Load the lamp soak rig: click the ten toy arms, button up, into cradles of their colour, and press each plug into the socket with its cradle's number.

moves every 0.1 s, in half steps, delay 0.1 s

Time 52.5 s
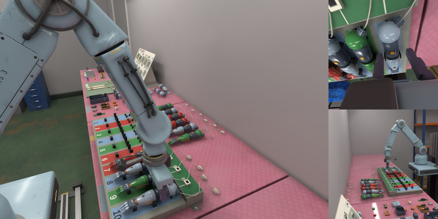C526 R492608357500600498539498408047e456486345

R500468500
R500484500
hold
hold
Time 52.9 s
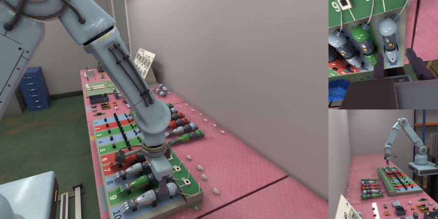C526 R492602357500600498539498408047e451482342

hold
B500502500
B500508500
B500517500
B500526500
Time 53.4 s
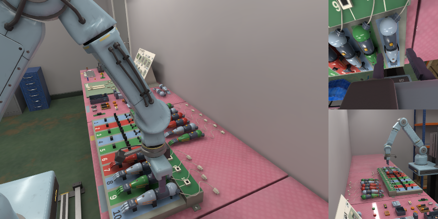C526 R491602358500600498539498408047e451482343

B500535499
B499542499
B499548499
B500554499
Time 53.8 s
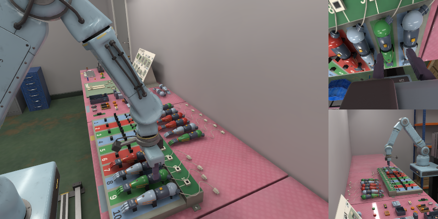C526 R485602371500600498539498408047e445482356

R501500501 B500559499
B499563499
B499565499
B499566499
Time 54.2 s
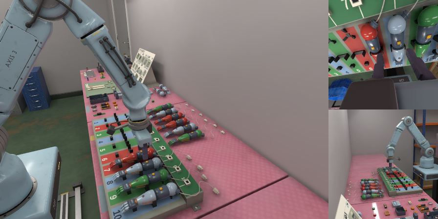C526 R475602394500600498539498408047e435482380

B499567499
B499565500
B499563500
B499561499
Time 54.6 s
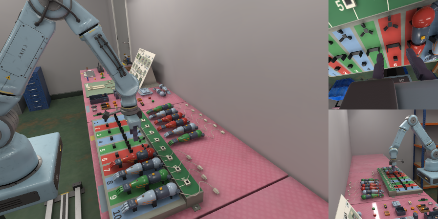C526 R464602421500600498539498408047e423482406

B499557499
B499550499
B499543499
B500536499
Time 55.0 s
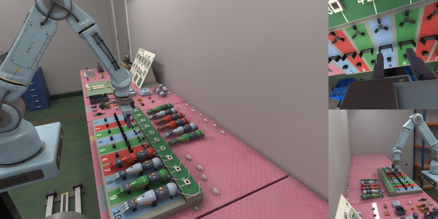C526 R454602444500600498539498408047e413482429

B500529500
B499520500
B499511500
hold
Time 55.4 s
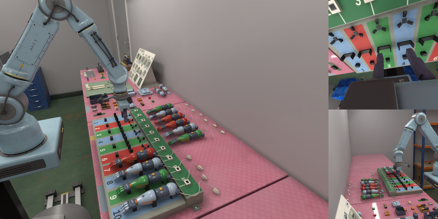C526 R448602456500600498538498408047e408482441

hold
hold
hold
hold
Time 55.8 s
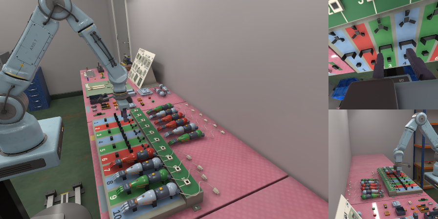C526 R448602456500600498538498408047e407482442

R517500498
R537500495
R561502492
R577502491
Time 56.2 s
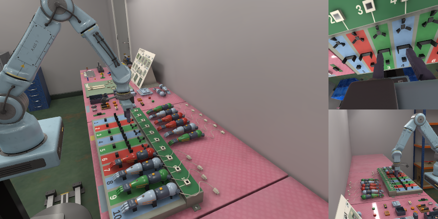C526 R453602455499600498539498408047e409483441

R592502490
R598502487501500499500
R601502487
R601502487
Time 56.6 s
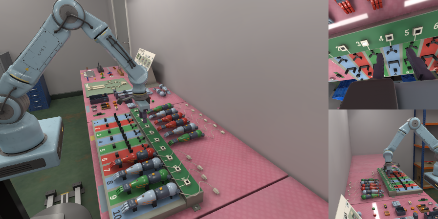C526 R476602452500600498539499408047e422492438

R599502488
R596504488503500500500
R598506487
R598510487
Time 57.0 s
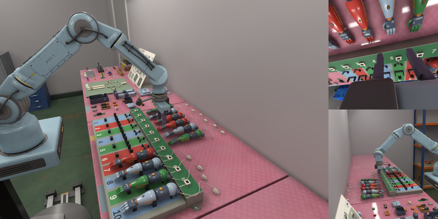C526 R495603449499600499539500408047e430501436

R596516488
R592526490
R585534491501498499500
R577538491
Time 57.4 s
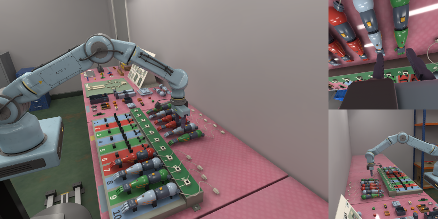C526 R516607446499600499539500408047e442518434

R555532492
R534522495
R516510499
R506504500
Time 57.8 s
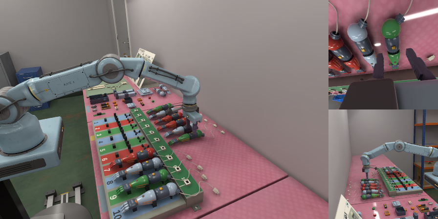C526 R526614444499600500540500408047e450537433

hold
hold
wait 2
R499510499
R500524497501500499496
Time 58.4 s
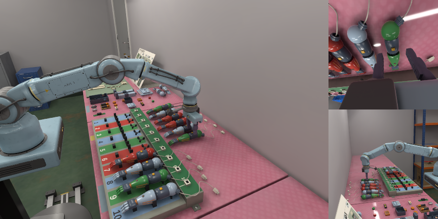C526 R527614444500600500539500408047e450538433

R500536494
R500538492
R500534494
R502526496
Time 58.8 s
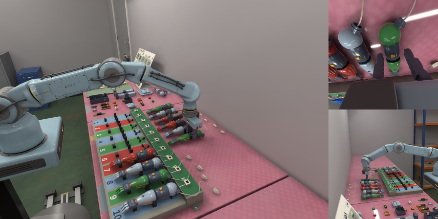C526 R527620443500600501539500408043e451541432

hold
R500504500
R500500500499500499460
R500500500499500499460
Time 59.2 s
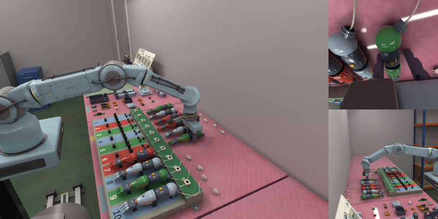C526 R527624443500600500539500408043e451543432

R500500500500500500460
hold
hold
hold
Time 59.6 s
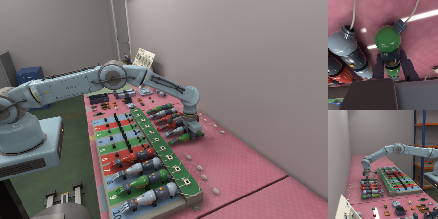C526 R527624443501600500539500408031e451543432

hold
hold
R500482500
R500460500
R499432501
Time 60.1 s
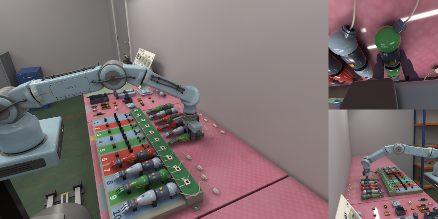C526 R527623443501600500539500408030e451542432

R491416505
R464430517499500501500
R434456529497500503500
R416480525497500503500
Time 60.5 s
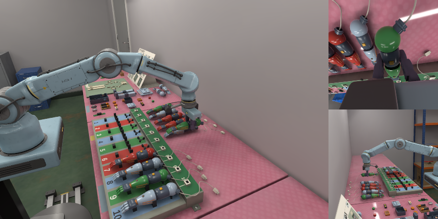C526 R523607444501600500539500408030e447529433

R411494510497500503500
R405502491
R404506475
R403506462499500501500
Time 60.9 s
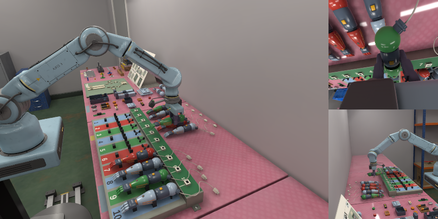C526 R504605447499600498539499408030e437510435

R404506457
R404506457
R404508457
R408506458
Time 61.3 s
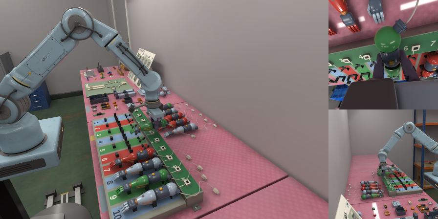C526 R483606439499600498539498408030e428496431

R415506460
R430506467
R450504479
R473502489
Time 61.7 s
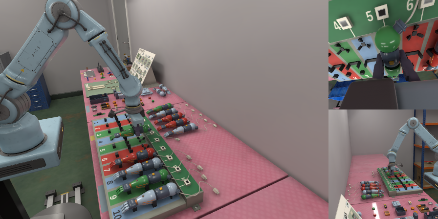C526 R464608431499600498539499408030e420488427

R490500496
hold
hold
hold
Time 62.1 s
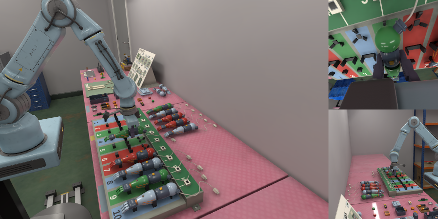C526 R460608430499600498539499408030e419487426

hold
hold
hold
hold
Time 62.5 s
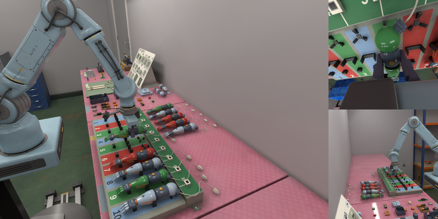C526 R461608430499600498539499408030e419487426

R499514499
R496528498501500499500
R496536498
R497536500
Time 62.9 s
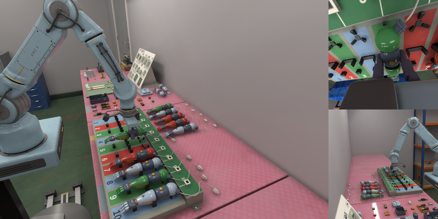C526 R460611429499600498539499408030e421489426

R500530500
R500522500
R500518500
hold
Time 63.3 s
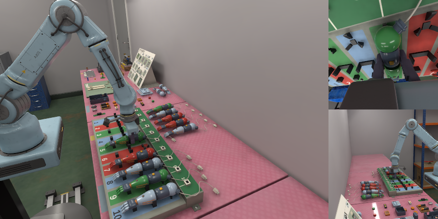C526 R460616429500600498539498408030e424492427

hold
hold
R500508500
R500500500500500500500
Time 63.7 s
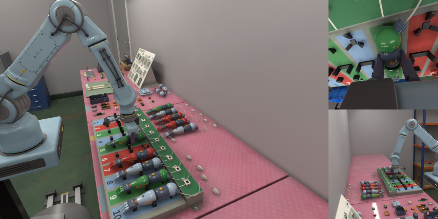C526 R460616429500600498539498408030e424492427

R500498500
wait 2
R500500500
R500502500500500500510
hold
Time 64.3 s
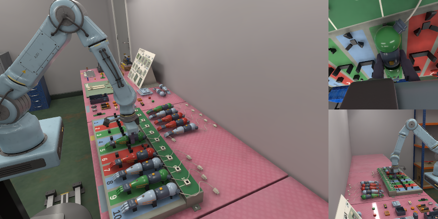C526 R460616429500600498539498408030e424491427

hold
hold
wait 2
R500500503
R497496506500500500503
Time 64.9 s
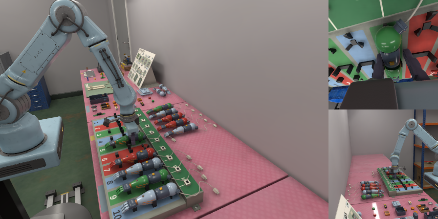C526 R460616429500600498539498408041e424492427

R497480506
R500464503500500500507
R508444506
R520436512
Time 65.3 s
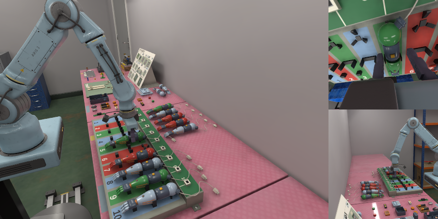C526 R460610430500600498539498408048e421489427

R549454525
R575484539
R589500548501500501500
R588502546
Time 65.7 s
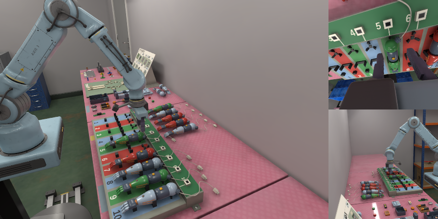C526 R472602437500600498539499408048e419488429

R589504545
R589506548
R589506548
R591508546501502499500
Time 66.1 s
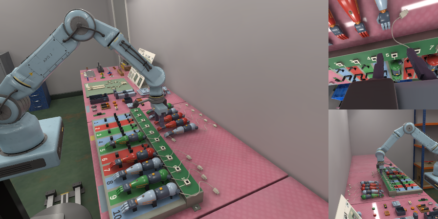C526 R492603447499600499539499408048e429499434

R589516545
R587526545501500499500
R578536542
R567540536
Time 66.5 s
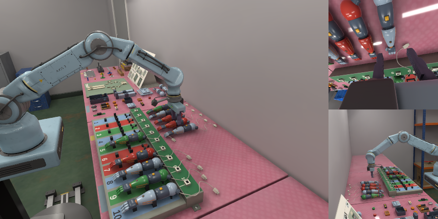C526 R512607456499600499539500408048e440516439

R550536524501500499500
R534524515
R515510507
R506504503
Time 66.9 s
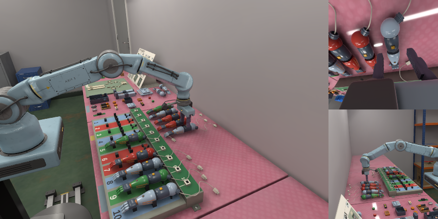C526 R521614461500600500539500408048e447534442

hold
hold
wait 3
R501500499
hold
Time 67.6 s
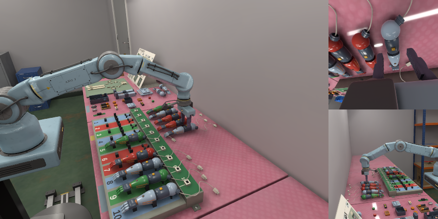C526 R522614461500600500539500408048e447535442

hold
hold
R499510499500500500497
R499524499500500500495
R500534494
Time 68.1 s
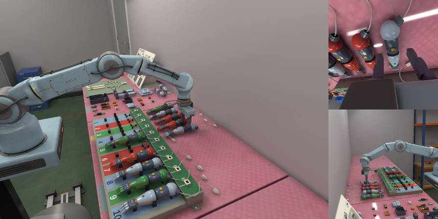C526 R522615460500600500539500408045e447536442

R502538493
R500532494
R502522496
R500512497
